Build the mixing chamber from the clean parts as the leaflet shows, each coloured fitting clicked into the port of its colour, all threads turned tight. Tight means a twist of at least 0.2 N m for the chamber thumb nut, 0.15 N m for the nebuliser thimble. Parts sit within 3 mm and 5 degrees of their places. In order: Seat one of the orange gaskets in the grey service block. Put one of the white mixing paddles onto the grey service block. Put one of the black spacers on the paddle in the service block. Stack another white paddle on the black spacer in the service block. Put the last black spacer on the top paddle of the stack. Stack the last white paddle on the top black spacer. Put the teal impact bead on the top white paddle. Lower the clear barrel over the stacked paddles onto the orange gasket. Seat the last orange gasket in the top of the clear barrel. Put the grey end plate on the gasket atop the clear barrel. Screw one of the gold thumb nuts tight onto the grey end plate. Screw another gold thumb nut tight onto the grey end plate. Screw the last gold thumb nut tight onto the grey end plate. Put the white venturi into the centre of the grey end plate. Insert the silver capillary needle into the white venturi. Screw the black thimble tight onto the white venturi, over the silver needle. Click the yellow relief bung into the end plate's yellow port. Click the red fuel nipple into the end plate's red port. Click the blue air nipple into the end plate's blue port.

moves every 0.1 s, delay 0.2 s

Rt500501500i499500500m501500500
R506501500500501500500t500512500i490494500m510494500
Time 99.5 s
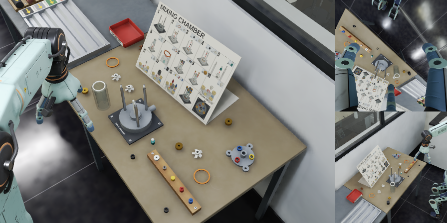C554 R431712408500600500424500565142t500418647i571541647m429541647e423629323

R514502500500502500500
R526510500500504500500t500510499i491495499m509495499
R537521499500506500500t500507499i491495499m509495499
R544530499500508500500t500506500i490495500m510495500
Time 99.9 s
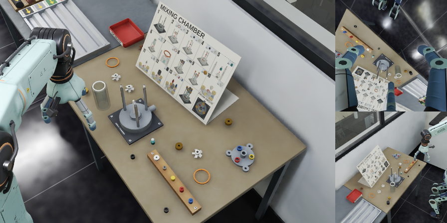C554 R435713408500600500426500567126t500429647i561535647m439535647e423630324

R548535499500509499500t500505500i490494500m510494500
R548537499500510499500t500506500i489494500m511494500
R547538499500510499500t500507500i490494500m510494500
R547539499500511499500t500508500i490494500m510494500
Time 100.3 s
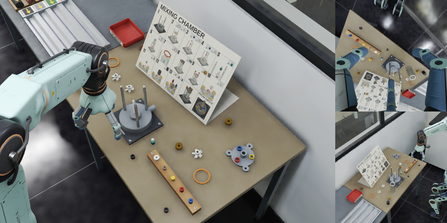C554 R455726408499600500434500576104t500437647i550529647m450529647e425631331

R546539500500511499500t500508500i491495500m509495500
R546540500500511499500t500509500i496497500m504497500
R547541499500512499500t500509500i496498500m504498500
R545540499501512498500t500510500i498499500m502499500
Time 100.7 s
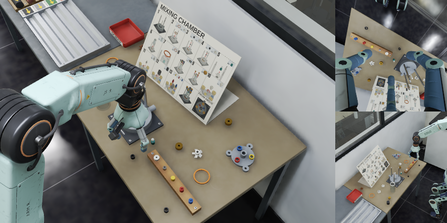C554 R475743408499600500448500585080t500446646i539523647m461523647e434635343

R544541500501511498500t500504500i492496499m508496499
R545541500500511499500t500514497i480488494m520488494
R545542500500511499500t500506499i494496499m506496499
R545543500500511499500t500500501i506503501m494503501
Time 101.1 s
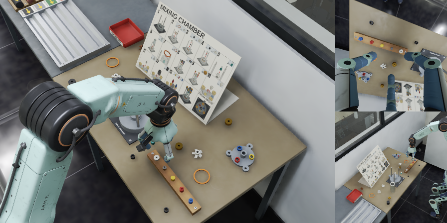C554 R495761407499600500463500593065t500456646i534520646m466520646e447644354

R544544500500511499500t500495502i512507503m488507503
R541543500501509499500
R538543500501508499500
R531538500500507499500
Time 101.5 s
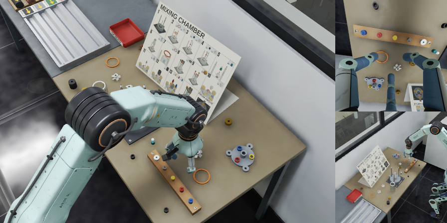C554 R514780407499600499478500598064t500459647i534520646m466520646e463659363

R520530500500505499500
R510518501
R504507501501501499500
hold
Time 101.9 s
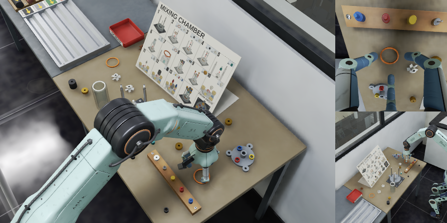C554 R526795407499600500487500599067t500458647i536521647m464521647e474673367

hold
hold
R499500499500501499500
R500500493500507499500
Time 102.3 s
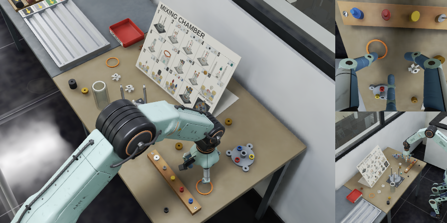C554 R526796407500600500488500599067t500458647i536521647m464521647e475675367

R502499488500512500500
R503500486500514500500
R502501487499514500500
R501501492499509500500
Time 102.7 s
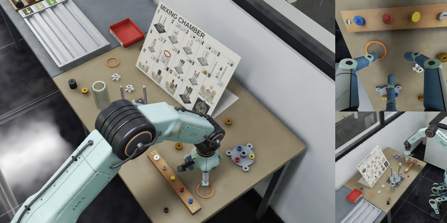C554 R527796403500600500500500600067t500458647i536521647m464521647e475673366

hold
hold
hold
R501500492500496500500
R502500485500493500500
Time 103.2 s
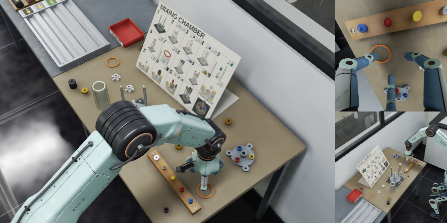C554 R527796401500600500511500599067t500458647i536521647m464521647e476673365

R503500483501493500500
R503501485500493500500
R502501491
hold
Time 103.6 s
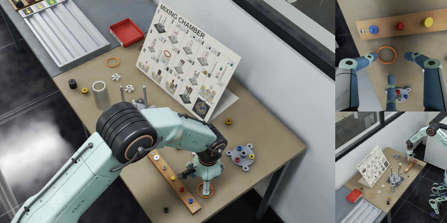C554 R528796395500600500503500600067t500458647i536521647m464521647e476671362

hold
hold
R500507499
R500515499
R501517500
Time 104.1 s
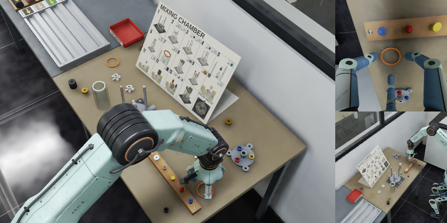C554 R529796393500600500499500600067t500458647i536521647m464521647e477671361

R501515500501500500500t500505500i496498500m504498500
R500510500
Rt500505500i496498500m504498500
Rt500506500i496497500m504497500
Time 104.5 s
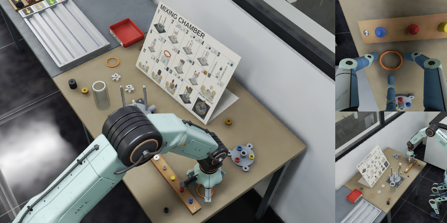C554 R529803393500600500499500600066t500459647i536521647m464521647e479675362

Rt500506500i496497500m504497500
Rt500506500i496497500m504497500
Rt500506500i496498500m504498500
Rt500501500i496498500m501500500
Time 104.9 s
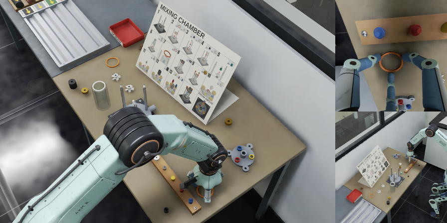C554 R529804393500600500499500600053t500467647i530517647m469517647e479676363

R500501500t500503499i496498499m504498499
Rt500508497i491495497m509495497
Rt500509497i490494497m511494497
Rt500508498i490494497m510494497
Rt500507498i489494497m511494497
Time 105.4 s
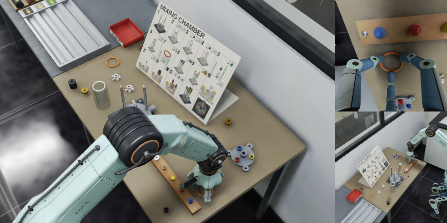C554 R529804393500600501499499600044t500472646i527515646m473515646e479675363

R500500500
R500494500
R499485501500501500500
R494472507500503500500
R487461515499504500500
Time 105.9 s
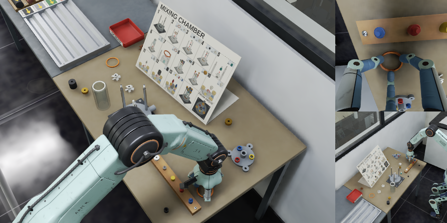C554 R529803393500600501499500600042t500473646i526515647m474514647e479675362

R479457525499505501500
R473458533500507501500
R469461538500508500500
R467464540500508500500
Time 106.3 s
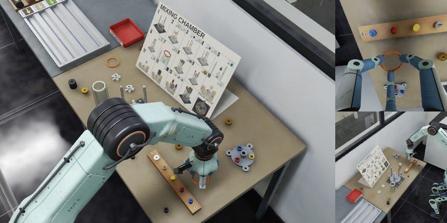C554 R523787399500600500505500600042t500473646i526515647m474514647e471665362

R466467541500508501500
R465469543500508501500
R463472544500509501500
R462474545500509501500
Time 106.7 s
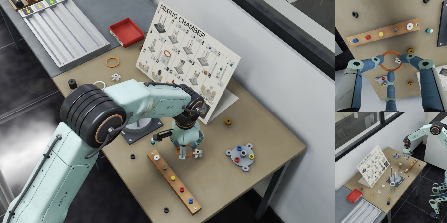C554 R509771416500600500517500599042t500473646i526515647m474514647e460658365

R463476545500509500500
R463478546501508500500
R462480546501508501500
R462481546500508501500
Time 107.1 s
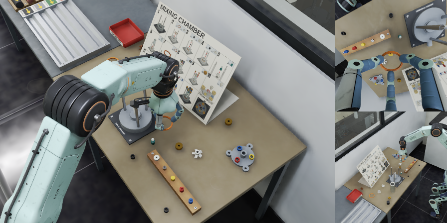C554 R492759436501600499531500595042t500473646i526515647m474514647e451657371

R462484547500507500500
R464490544501506500500
R471498534501505501500
R482505521
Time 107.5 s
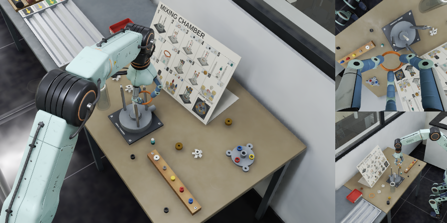C554 R476751456500600499542500591042t500473646i526515647m474514647e444661380

R491505511500501500500
hold
R500500500501500500500
hold
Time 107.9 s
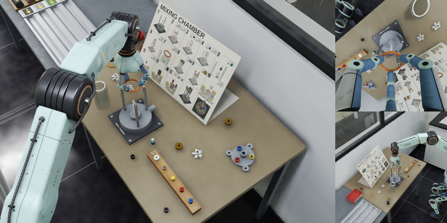C554 R466751467500600500546500589042t500473646i526515647m474514647e441668386

hold
R501508499
R501518499
R500527499
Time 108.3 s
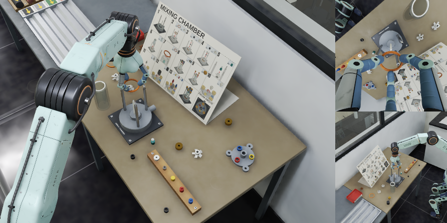C554 R466751467500600500546500589042t500473646i526515647m474514647e441667386

R500533499
R500539500
R500545500
R501546500
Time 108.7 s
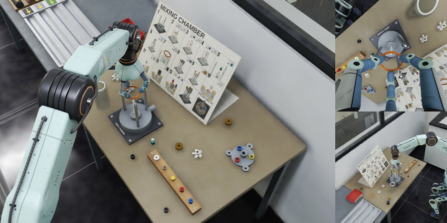C554 R466762467500600500546500589042t500473646i526515647m474514647e442670388

R501546500
R500539500
R500528500
R500516499
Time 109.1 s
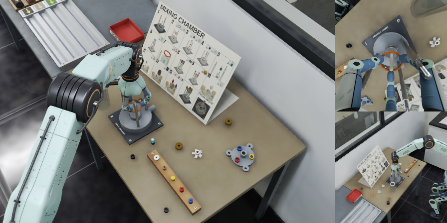C554 R467782467500600500546500589042t500473646i526515647m473514647e444679393

hold
hold
hold
R499501501
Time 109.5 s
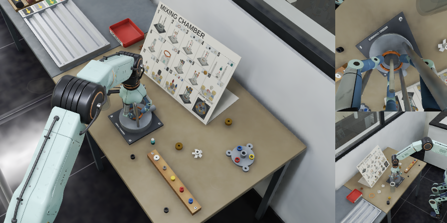C554 R467790467500600500546500589042t500473646i526515647m473514647e444683395

R498504502
R498507501
R500509500
R500509500
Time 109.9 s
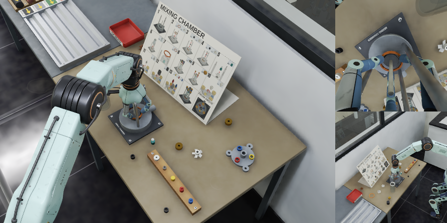C554 R466791467500600500546500589042t500473646i526515647m473514647e444684395

R500508500
R500506500
hold
hold
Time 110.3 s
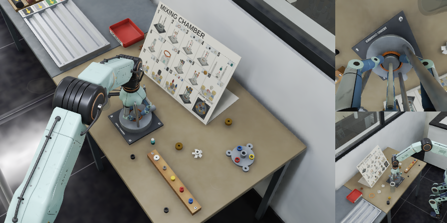C554 R466795467500600500546500589042t500473646i526515647m473514647e444686396

Ri490495496m511495496
Rt500503498i494497497m507498497
Rt500494500i502502499m499502499
Rt500489500i507505500m494505500
Rt500488501i508505501m493506501
Rt500490501i507504501m492505501
Rt500497500m497502500
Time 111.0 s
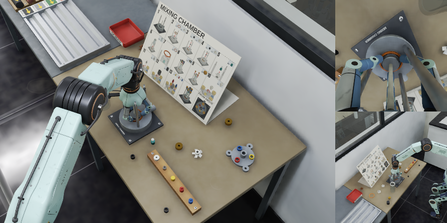C554 R466795467500600500546500589047t500468646i527516646m472515646e444686396

hold
R500498500t500501500
R500492500
R500484500
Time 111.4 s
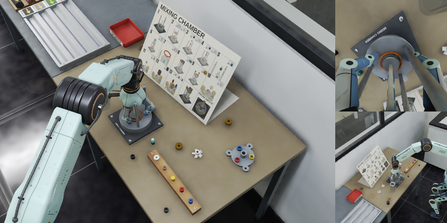C554 R466795467500600500546500589063t500460646i534520647m466520646e445686396

R500474500
R500464500
R500457500
R500454500
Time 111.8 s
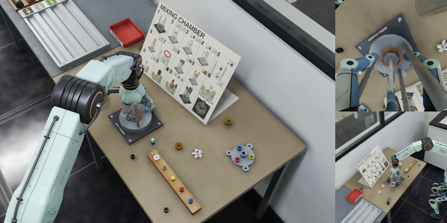C554 R466788467500600501546499589062t500461647i534520647m466519646e444682394

R500454500
R500456500
R500465500
R500475500
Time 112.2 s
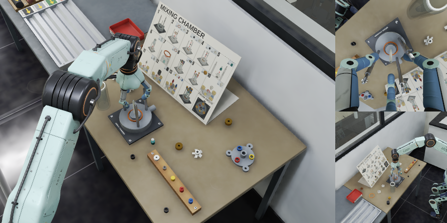C554 R466769467500600501546499589062t500461647i534520647m466519646e442673389

R500488500
R500497500
hold
hold
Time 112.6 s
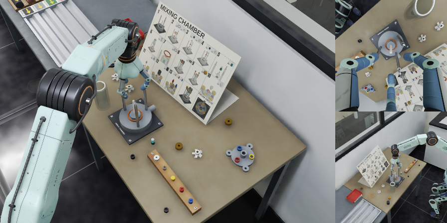C554 R466757467500600501546499589062t500461647i534520647m466519646e441669387

hold
Rt500494502i505503502m495503502
Rt500480504i517510504m483510504
Rt500468502i529517501m471517502
Rt500465498i531517498m469518498
Ri522512496
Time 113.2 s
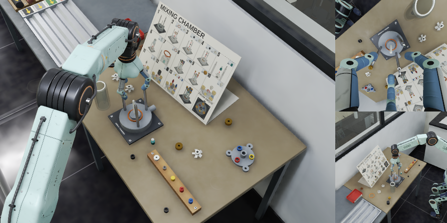C554 R466757467500600500546500589076t500453649i540523649m461523649e441669387

Rt500488497i511506497m489506497
hold
hold
hold
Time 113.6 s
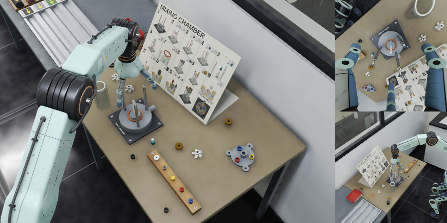C554 R466757467500600500546500589142t500419647i570540647m431540647e441669387

R502497499t500513500i490494500m510494500
R504494498t500513500
R507493495t500511499i491495499m509495499
R511493493t500506499i491495499m508495499
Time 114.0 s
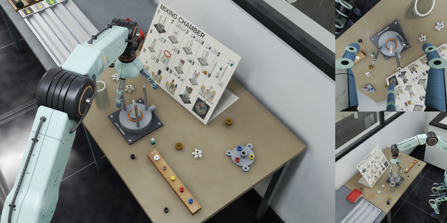C554 R466757467500600500546500589142t500421647i569539647m432539647e441669387

R516495490t500505500i490495500m509495500
R519498487t500505500i489494500m510494500
R522501485t500506500i489494500m510494500
R524502485t500507500i490494500m510494500
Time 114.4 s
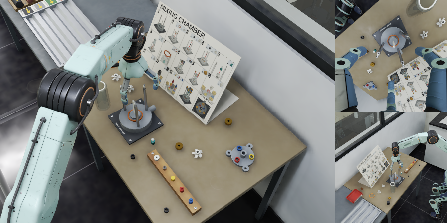C554 R471754464500600500546500589113t500434646i555532647m445532647e443667385

R524504484t500508500i490494500m510494500
R524505484t500508500i490494496m510494497
R523506485t500509500i490494492m510494493
R523507484t500509500i488493487m510494489
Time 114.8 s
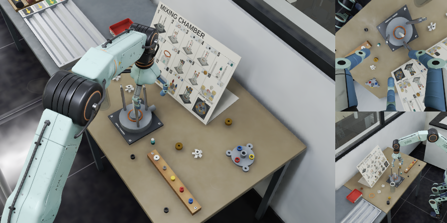C554 R481755457500600500546500589089t500442647i543525647m456525647e447665381

R523508485t500510499i489494490m511494489
R522509485t500512493i490494494m510494493
R522511485t500512490i491495498m510495497
R522511486t500512488i495497499m508496499
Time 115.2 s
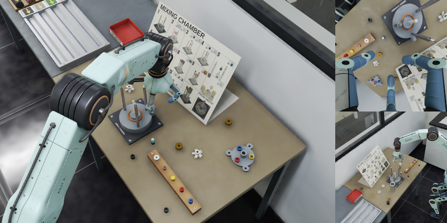C554 R492758450500600500546500589060t500453646i528516635m470517636e452665379

R522512486t500511492i496498499
R521514486t500508496i498499500
R520515486t500506499
R521515486t500505500
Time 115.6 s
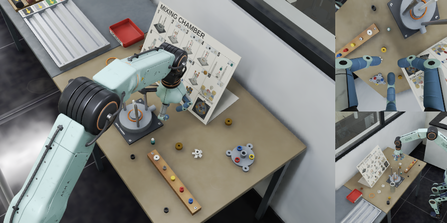C554 R502763444500600500546500589036t500469634i520512633m480512633e457666377

R520517487t500499501
R518518488t500503500
R517519489
R516521489
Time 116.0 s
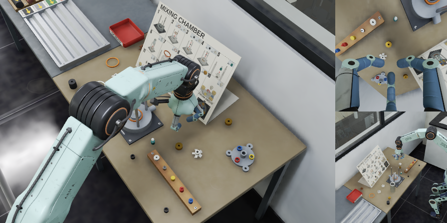C554 R510770438500600500546500589030t500475633i519511633m481511633e462670376

R515522490
R514524491
R512524492
R510526493
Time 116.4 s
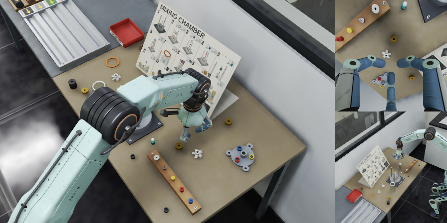C554 R518779433500600500546500589028t500478633i519511633m481511633e467675376

R507524495
R505522497
R503519498
R502516499
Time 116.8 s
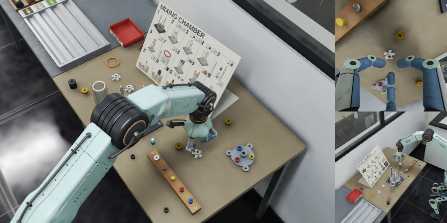C554 R522790430500600500546500589028t500478633i519511633m481511633e471681376

R501512499
R501509500
R501505500
R500502500
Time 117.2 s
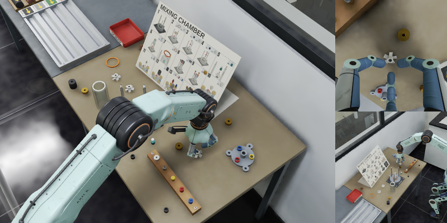C554 R523797429500600500546500589028t500478633i519511633m481511633e473685378

hold
hold
R500507499500501500500
R501515498
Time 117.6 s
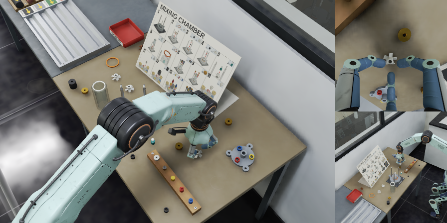C554 R523799429500600500546500589028t500478633i519511633m481511633e473686378

R501516499
R500513500t500505500i495497500m505497500
R500509500
hold
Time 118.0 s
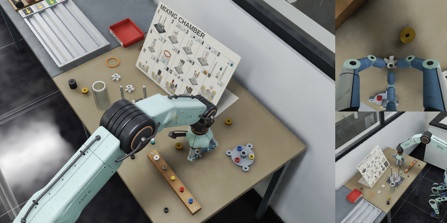C554 R523804429500600500547500588028t500478633i519511633m481511633e474689378

Rt500504500i495497500m505497500
Rt500504500i495497500m505497500
Rt500504500i495497500m505497500
Rt500500499i499499499m501499499
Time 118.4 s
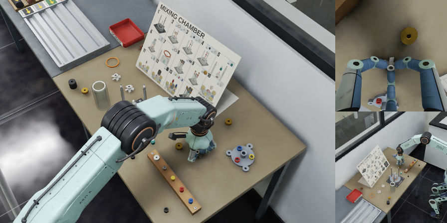C554 R524806429500600500547500588015t500484633i513508633m487508633e475691379

R500501500t500502498i497498497m504498497
Rt500502497i496498496m504497496
Ri496498497
hold
R499496500t500502499
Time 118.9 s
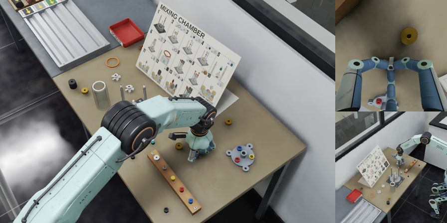C554 R524806429500600500547500588012t500485632i511506632m488507633e475691379

R498489501
R493479505
R484469511
R475462517
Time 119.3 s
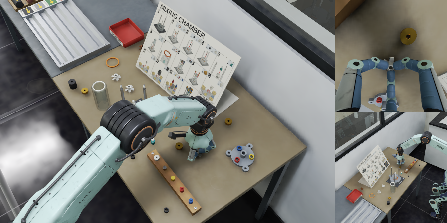C554 R523804429500600500547500588012t500485632i511506632m488506632e474689379

R467459522
R462458525
R461459526
R459460527
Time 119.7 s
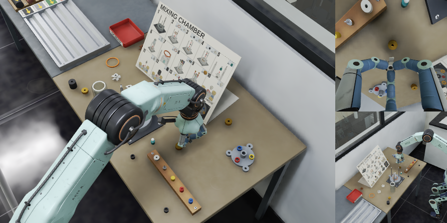C554 R513788436501600501547499588012t500485632i511506632m488506632e466678379

R459463528
R458464529
R457464530
R456467530
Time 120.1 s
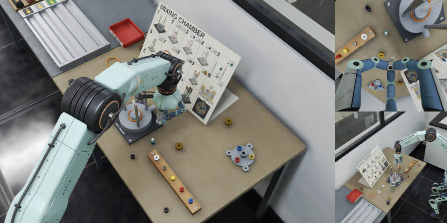C554 R495770448501600500547499588012t500485632i511506632m488506632e455669380

R456473530
R460483527
R470499520
R482513513
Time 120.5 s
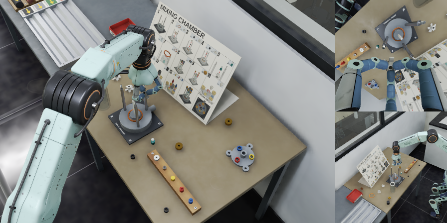C554 R476756461501600500547499588012t500485632i511506632m488506632e445666384

R492525506
R498530501
R500528499
R501519499
